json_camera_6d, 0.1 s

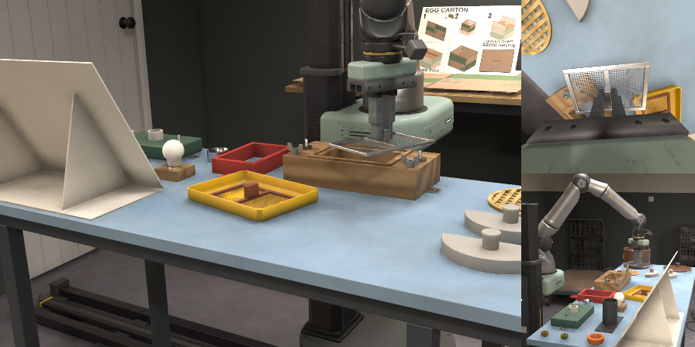R 204 -70 1137, 4 96 27, -86 17 -49, 11. Base. Camera 385, -4 -96 -28
{"arm": {"position": [0.204, -0.070, 1.137], "rotation": [0.515, 0.213, -0.831, -0.857, 0.171, -0.487], "gripper": 0.011}, "base": [0.000, 0.000, 0.000]}

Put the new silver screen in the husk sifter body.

{"arm": {"position": [0.198, -0.087, 1.193], "rotation": [0.175, 0.268, -0.947, -0.984, 0.087, -0.157], "gripper": 0.000}, "base": [0.000, 0.000, 0.000]}
